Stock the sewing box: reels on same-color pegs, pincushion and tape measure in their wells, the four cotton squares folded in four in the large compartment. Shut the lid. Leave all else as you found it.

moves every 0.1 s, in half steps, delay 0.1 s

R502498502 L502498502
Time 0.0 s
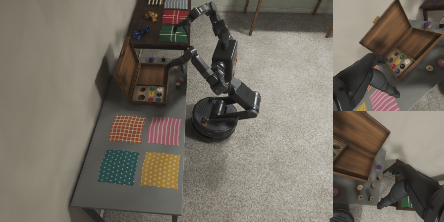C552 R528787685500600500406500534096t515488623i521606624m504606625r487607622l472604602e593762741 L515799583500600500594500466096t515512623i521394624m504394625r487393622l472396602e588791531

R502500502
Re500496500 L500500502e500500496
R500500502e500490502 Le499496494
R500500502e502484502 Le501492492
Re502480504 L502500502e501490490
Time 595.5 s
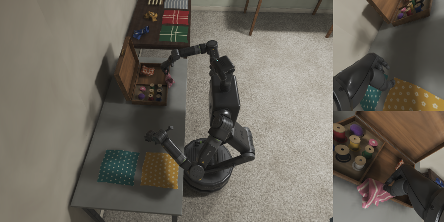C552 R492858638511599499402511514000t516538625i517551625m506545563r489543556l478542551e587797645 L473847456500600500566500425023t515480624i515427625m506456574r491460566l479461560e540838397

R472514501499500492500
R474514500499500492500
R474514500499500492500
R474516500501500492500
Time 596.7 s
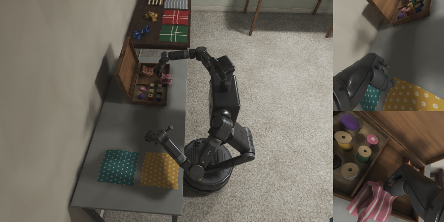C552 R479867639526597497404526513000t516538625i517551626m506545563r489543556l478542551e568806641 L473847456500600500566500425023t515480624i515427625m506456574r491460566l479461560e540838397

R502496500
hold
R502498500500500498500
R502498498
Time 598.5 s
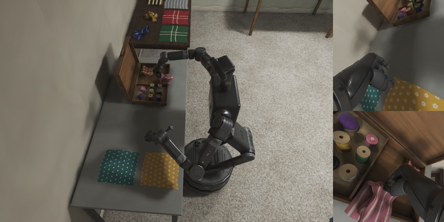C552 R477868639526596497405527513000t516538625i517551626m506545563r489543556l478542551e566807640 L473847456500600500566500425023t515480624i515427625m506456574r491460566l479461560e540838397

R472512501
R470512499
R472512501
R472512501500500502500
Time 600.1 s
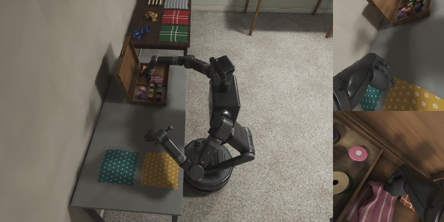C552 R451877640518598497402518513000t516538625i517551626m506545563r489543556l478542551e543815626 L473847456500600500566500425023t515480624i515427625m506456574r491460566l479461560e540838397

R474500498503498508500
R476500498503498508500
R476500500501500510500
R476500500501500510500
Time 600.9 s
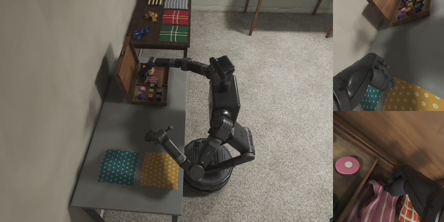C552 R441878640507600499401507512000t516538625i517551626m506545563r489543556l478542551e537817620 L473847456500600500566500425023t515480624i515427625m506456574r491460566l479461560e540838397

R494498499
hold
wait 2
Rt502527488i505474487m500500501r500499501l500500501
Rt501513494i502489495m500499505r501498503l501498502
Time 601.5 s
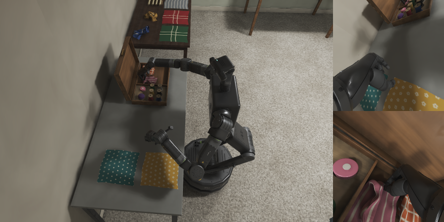C552 R440878640505600499401505512000t516538625i517551625m506545563r490543556l478542551e536817620 L473847456500600500566500425023t515480624i515427625m506456574r491460566l479461560e540838397

Rt500497499i499508500m500499509r500499505l501497505
Rt500491500i498517501m500501507r500499505l501498507
Rt499489500i498515499m500500506r500499504
Rt499492500i499509499r500500502
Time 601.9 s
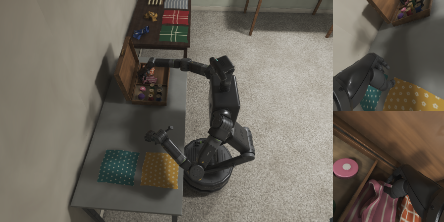C552 R440878640505600499401505512009t515531624i515564626m506545572r490541562l479539558e536817620 L473847456500600500566500425023t515480624i515427625m506456574r491460566l479461560e540838397

Rt500497500i500501500r500500502l500500502
Rr500500502
Rt500501500r500500502
hold
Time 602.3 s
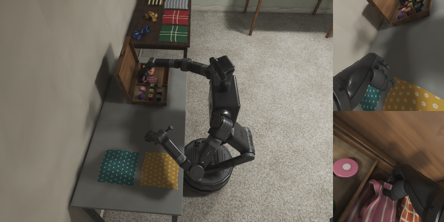C552 R440878640505600499401505512012t515528624i515566626m506544574r490540565l478539560e537817620 L473847456500600500566500425023t515480624i515427625m506456574r491460566l479461560e540838397

Rr500499501
Rr500499501
hold
R500496500
R502492500
R502488500500500502500
R502480500502500504500
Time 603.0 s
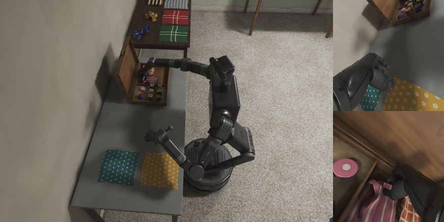C552 R440877640505600499401505512012t515528624i515566626m506544574r490540566l478539560e537817620 L473847456500600500566500425023t515480624i515427625m506456574r491460566l479461560e540838397

R502474500502500504500
R504466500503500506500e514484523
R504462500501502506500
R508462503500506504500
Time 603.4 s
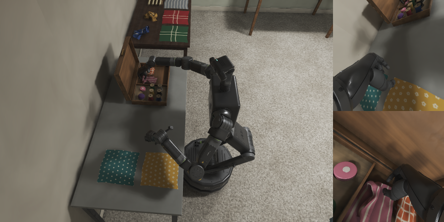C552 R440871641501600501401501513012t515528624i515566626m506544574r490540566l478539560e540814624 L473847456500600500566500425023t515480624i515427625m506456574r491460566l479461560e540838397

R510466503500508502500
R513472505500512502500
R515476505500514502500
R516478504500514500500
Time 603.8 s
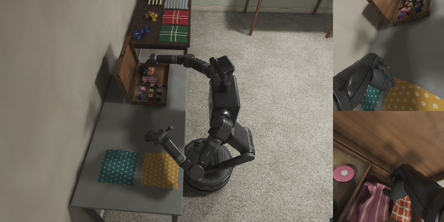C552 R442865642500600501402499521012t515528624i515566626m506544574r490540566l478539560e544812628 L473847456500600500566500425023t515480624i515427625m506456574r491460566l479461560e540838397

R517478506500514500500
R515476507500514500500
R515476507500514500500
R515478505500514500500
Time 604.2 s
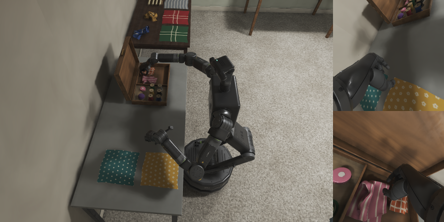C552 R445861643500600501405500531012t515528624i515566626m506544574r490540566l478539560e547810630 L473847456500600500566500425023t515480624i515427625m506456574r491460566l479461560e540838397

R517480506500514500500
R515480505500512500500
R512482503500510500500
R508488501500508500500
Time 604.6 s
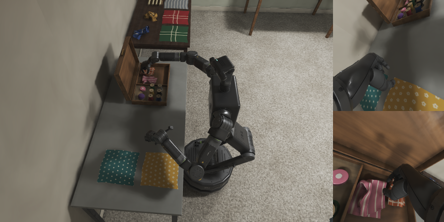C552 R448858644500600501408499539012t515528624i515566626m506544574r490540566l478539560e549809632 L473847456500600500566500425023t515480624i515427625m506456574r491460566l479461560e540838397

R506492501
R504494500500502500500
hold
hold
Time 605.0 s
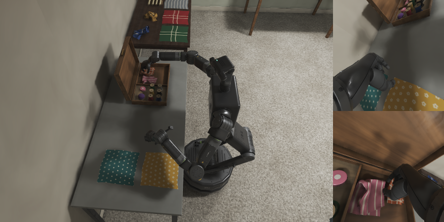C552 R449857645500600501409499541012t515528624i515566626m506544574r490540566l478539560e550809632 L473847456500600500566500424023t515480624i515427625m506456574r491460566l479461560e540838397

hold
R502500498t500495500i500505499
R502502498498498500500t500492500i500508499
R504504500496494500500i500507500
R506506499494492501500
R508508501494490501500
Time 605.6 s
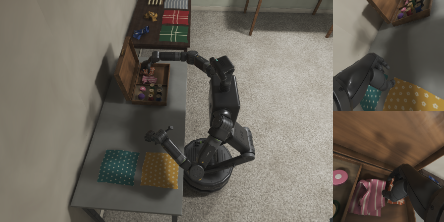C552 R449858645500600499408500539023t515521624i515573625m506544574r490540566l478539560e550809633 L473847456500600500566500425023t515480624i515427625m506456574r491460566l479461560e540838397

R508510499494490503500
R508510499494490503500
R508512499492490501500
R508510501492488501500
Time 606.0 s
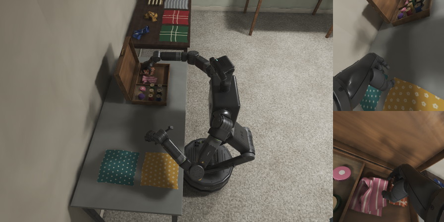C552 R450861644499600494405501532023t515521624i515573625m506544574r490540566l478539560e552810633 L473847456500600500566500425023t515480624i515427625m506456574r491460566l479461560e540838397

R508510501492488503500
R510510501492490503500
R508510501492490503500
R508510499494490503500
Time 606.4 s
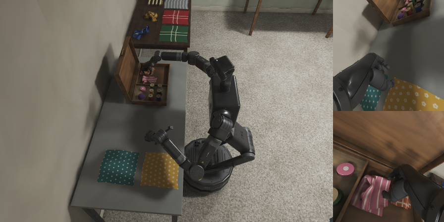C552 R451863645498599488403501524023t515521624i515573625m506544574r490540566l478539560e553812633 L473847456500600500566500425023t515480624i515427625m506456574r491460566l479461560e540838397

R508512499494488503500
R508510499492488501500
R508510499492490501500
R508514497494490501500
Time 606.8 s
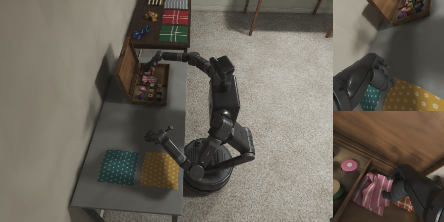C552 R452866645498599483401501516023t515521624i515573625m506544574r490540566l478539560e553814633 L473847456500600500566500425023t515480624i515427625m506456574r491460566l479461560e540838397

R508518497494490503500
R506522495
R505524493498498500500
R505522485
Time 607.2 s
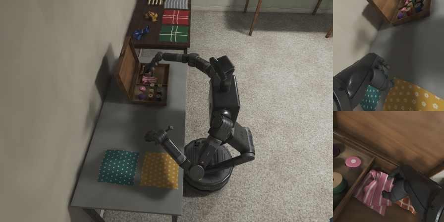C552 R454871644498598480401501511023t515520624i515573625m506544574r490540566l478539560e553816632 L473847456500600500566500425023t515480624i515427625m506456574r491460566l479461560e540838397

R502518478
R501512472
R501504468
R501502468
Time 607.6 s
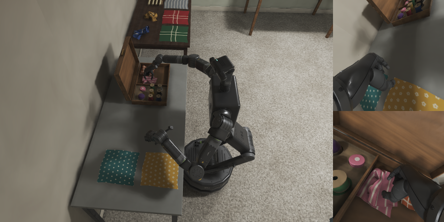C552 R454875640499598479401501511023t515520624i515573625m506544574r490540566l478539560e554818632 L473847456500600500566500425023t515480624i515427625m506456574r491460566l479461560e540838397

R501504468e502494504
R499506468e500496502
R499506468
R499508470500498500500
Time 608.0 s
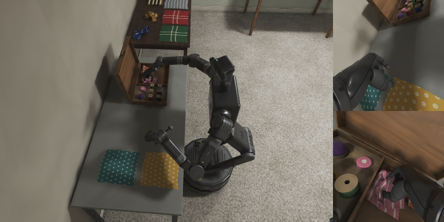C552 R453877632499598480401501511023t515520624i515573625m506544574r490540566l478539560e554817632 L473847456500600500566500425023t515480624i515427625m506456574r491460566l479461560e540838397

R500506478
R500502484
R503500490
hold
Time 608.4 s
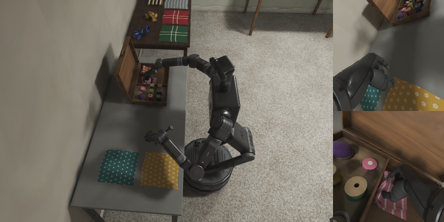C552 R453878629499598480401501510023t515520624i515573625m506544574r490540566l478539560e554818632 L473847456500600500566500425023t515480624i515427625m506456574r491460566l479461560e540838397

R502498498
hold
hold
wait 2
R502498498
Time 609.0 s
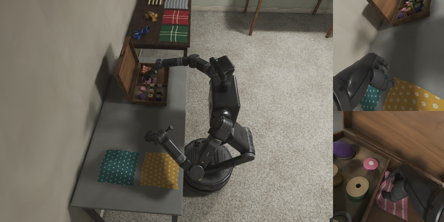C552 R453878629499598480401501510023t515520624i515573625m506544574r490540566l478539560e554818632 L473847456500600500566500425023t515480624i515427625m506456574r491460566l479461560e540838397

R502500498
hold
R502502500
hold
R502502500
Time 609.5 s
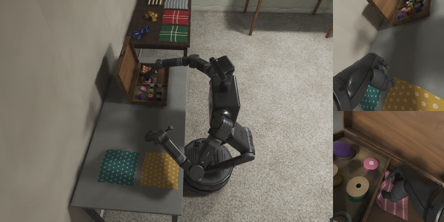C552 R453879629499598480401501510023t515520624i515573625m506544574r490540566l478539560e554818632 L473847456500600500566500425023t515480624i515427625m506456574r491460566l479461560e540838397

hold
R502502498
R500502500
R494502501i499500500
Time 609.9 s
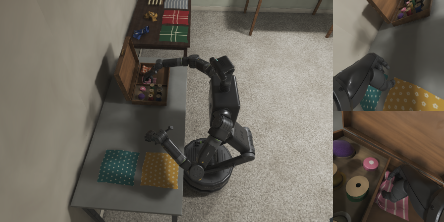C552 R453879629499598480401501510023t515520624i515573625m506544574r490540566l478539560e554819632 L473847456500600500566500425023t515480624i515427625m506456574r491460566l479461560e540838397

R488502503
R484502504
R484502506
R486502505
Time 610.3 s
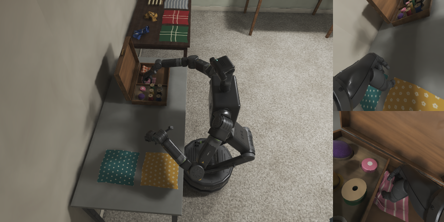C552 R450879630499598479401501510023t515520624i515572625m506544574r490540566l478539560e551819630 L473847456500600500566500425023t515480624i515427625m506456574r491460566l479461560e540838397

R486502505i500502500
R484502504i500503500
R484500506
R484500504
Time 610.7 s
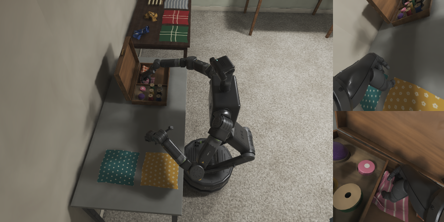C552 R447879631499598479401501510023t515520624i515572625m506544574r490540566l478539560e547820627 L473847456500600500566500425023t515480624i515427625m506456574r491460566l479461560e540838397

R490500503i499503501
hold
R500502502i499503501
R500502500t500501500
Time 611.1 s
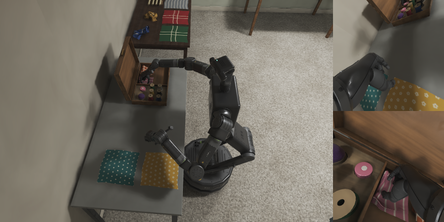C552 R445879631499598479401501510023t515520624i515573626m506544574r490540566l478539560e545820626 L473847456500600500566500425023t515480624i515427625m506456574r491460566l479461560e540838397

hold
R502502500i500503500
R500498500500500500500
R502494500i500503500
R502490500t499500501
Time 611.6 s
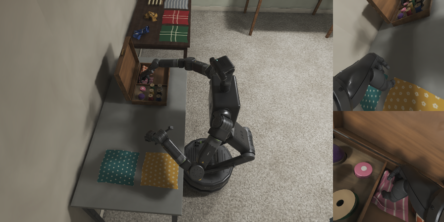C552 R445879631498598479401501510024t515521624i515575626m506544574r490540566l478539560e545820626 L473847456500600500566500425023t515480624i515427625m506456574r491460566l479461560e540838397

R502478500
R502466500t500499500i500499500
R504456500i500498500
R506452499502502500500
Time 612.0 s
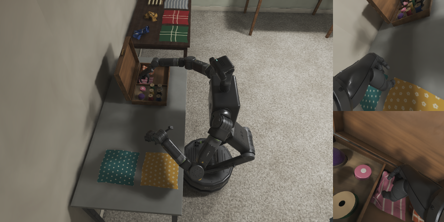C552 R445874631499598479401501510024t515520625i515575626m506544574r490540566l478539560e546818628 L473847456500600500566500425023t515480624i515427625m506456574r491460566l479461560e540838397

R512452503506504499500
R516458502508504499500
R520462504510504499500
R520462504512506499500
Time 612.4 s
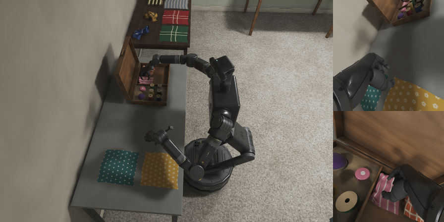C552 R448865632498599485401501513024t515520624i515574626m506544574r490540566l478539560e550814631 L473847456500600500566500425023t515480624i515427625m506456574r491460566l479461560e540838397

R521464506512506497500
R521464506512506497500
R520464504512506499500
R522464504510506499500
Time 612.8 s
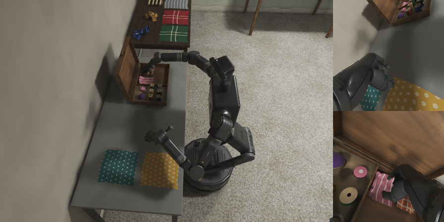C552 R452858634499600493402501518024t515520624i515574626m506544574r490540566l478539560e554810635 L473847456500600500566500425023t515480624i515427625m506456574r491460566l479461560e540838397

R520468504510506499500
R516474502508504499500
R512482501506502499500
R508486501
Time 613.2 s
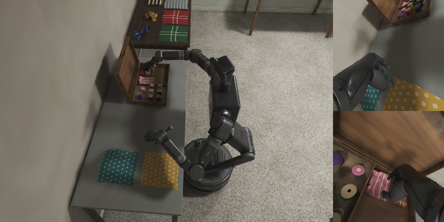C552 R455853635500600499402500521024t515520624i515574626m506544574r490540566l478539560e557808636 L473847456500600500566500425023t515480624i515427625m506456574r491460566l479461560e540838397

R504492500502500500500
hold
hold
hold
B500503500
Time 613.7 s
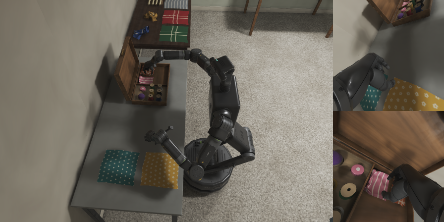C552 R455853635500600500402500521024t515520624i515574626m506544574r490540566l478539560e558807637 L473847456500600500566500425023t515480624i515427625m506456574r491460566l479461560e540838397

B500510500
B500521500
B500533500
B500544500
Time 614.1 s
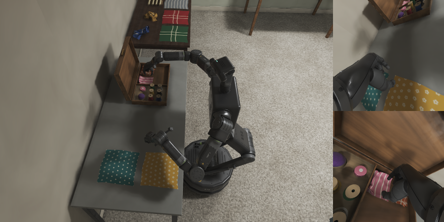C552 R455853629500600499402500521024t515520624i515574626m506544574r490540566l478539560e557807629 L472847449500600499566499424023t515480624i515427625m506456574r491460566l479461560e540838389

B500552500
B500559500
B500563500
B500565500
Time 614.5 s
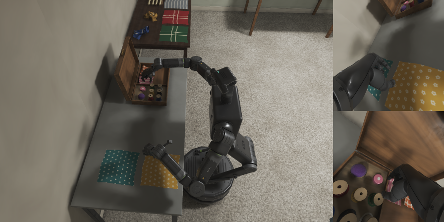C552 R453853603500600500402500521024t515520624i515574626m506544574r490540566l478539560e555807605 L471847424500600500566500425023t515480624i515427625m506456574r491460566l479461560e538838365

B500566500
B500566500
B500562500
B500556500
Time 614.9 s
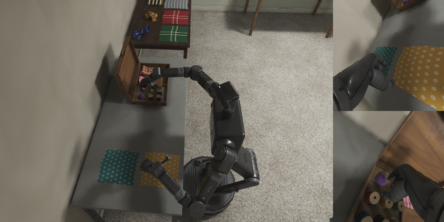C552 R451853576500600500402500521024t515520624i515574626m506544574r490540566l478539560e553807577 L468847397500600500566500425023t515480624i515427625m506456574r491460566l479461560e536838338

B500549500
B500541500
B500530500
B500519500
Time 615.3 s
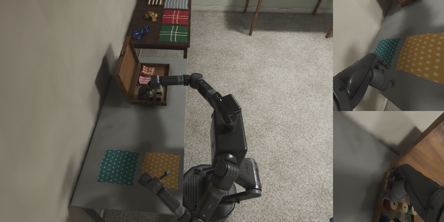C552 R450852556500600500402500521024t515520625i515574626m506544574r490540566l478539560e552807560 L467847377500600500566500425023t515480624i515427625m506456574r491460566l479461560e534838320

hold
hold
hold
R503498494 L502498502 B500501500
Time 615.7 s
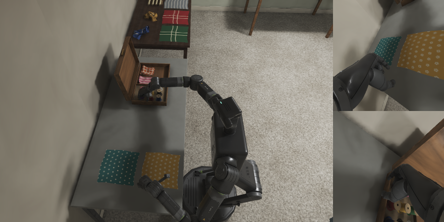C552 R450853557500600500402500521024t515520624i515574626m506544574r490540566l478539560e552807558 L467847378500600500565500424023t515480624i515427625m506456574r491460566l479461560e534838319

R506494477500498500500 L504500498500498500500
R513494463502494500500 L506502499
R518494454500492500500 L509502505500496500500
R521496448500492500500 L509502515500496500500
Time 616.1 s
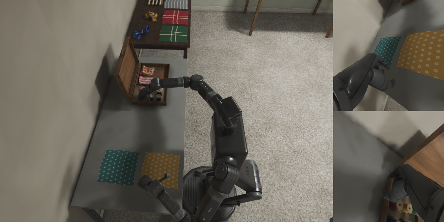C552 R451852550500600500402500518024t515520624i515574626m506544574r490540566l478539560e553807558 L468847378500600500567500426023t515480624i515427625m506456574r491460566l479461560e534839318

R524494439500490500500 L512502517500494500500
R524494435500488500500 L511504515500494500500
R524494431498488500500 L511504513500494500500
R524494431498490500500 L509504513500496500500
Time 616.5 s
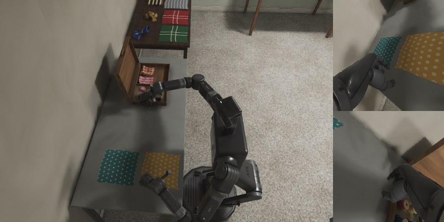C552 R456852537500600500401500510024t515520624i515574626m506544574r490540566l478539560e555808559 L470848381500600500570499428023t515480624i515427625m506456574r491460566l479461560e535840319

R524494433500490500500 L509504515500496502500
R524496433500490500500 L511504515500494502500
R524496433500488500500 L511504515500494500500
R526496433500488498500 L511504515500494500500
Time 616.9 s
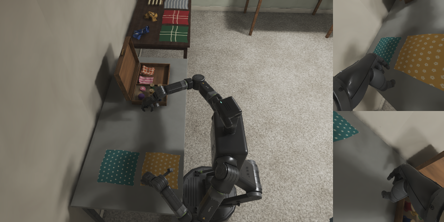C552 R461851522499600500400499502024t515520624i515574626m506544574r490540566l478539560e556808559 L472850385500600499573500431023t515480624i515427625m506456574r491460566l479461560e535841320

R524494435500490498500e492498497 L509502513500494500500
R524494433500490500500e490496497 L511504513
R524494433500488500500 L509504513500496500500
R524496433500488500500 L511504515500494500500
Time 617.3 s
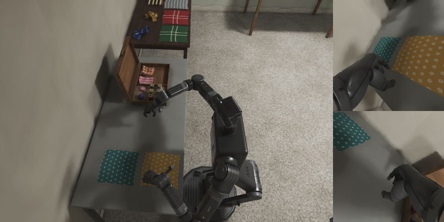C552 R465851511500600500400500495024t515520624i515574626m506544574r490540566l478539560e554808558 L474851388500600499575500433023t515480624i515427625m506456574r491460566l479461560e535843322

R524496433498490500500 L509504515502494500500
R524498433498490500500 L511506513502494500500
R522500434500490500500 L511508511500494500500
R522504434500490500500 L511508511500494500500
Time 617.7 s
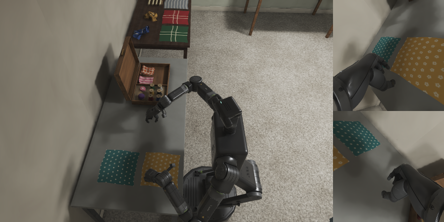C552 R470851497500600500401500488024t515520624i515574626m506544574r490540566l478539560e550810556 L476852391500600500578500437023t515480624i515427625m506456574r491460566l479461560e535845323

R522508434500492500500 L509510509500494500500
R524510433500492500500 L509510507500492500500
R524512433500492500500 L509510505500492500500
R524516433500492498500 L509512505500494500500
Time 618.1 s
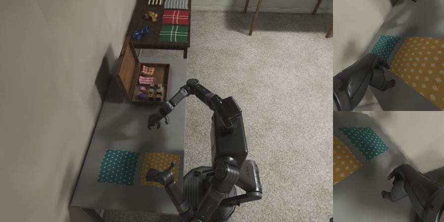C552 R474853483500600500402499482024t515520624i515574626m506544574r490540566l478539560e544814552 L477855392500600500581500441023t515480624i515427625m506456574r491460566l479461560e536846324

R522516434500492498500 L509512505500494500500
R520516434500494500500 L509512505500494500500
R522516434500494500500e467518469 L509512505500494500500
R522516434500492500500 L509512505500492502500
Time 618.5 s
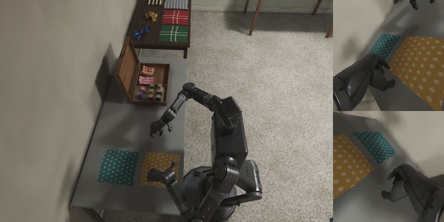C552 R478857469500600500403500477024t515520624i515574626m506544574r490540566l478539560e537819546 L479858393500600500583500444023t515480624i515427625m506456574r491460566l479461560e538848325

R522514436500492500500 L509510505500492502500
R524516435500492500500 L509512505500494500500
R522516436500494500500 L509512505500494500500
R519514442498494500500 L509510505500494500500
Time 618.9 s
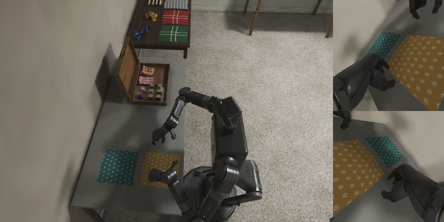C552 R482860456500600500404500472024t515520624i515574626m506544574r490540566l478539560e531823538 L480860394500600500586500449023t515480624i515427625m506456574r491460566l479461560e540850326

R516512452500494500500 L506508503500494500500
R513508469 L504504504
R508504481 L504502504
R503500492 L502500502
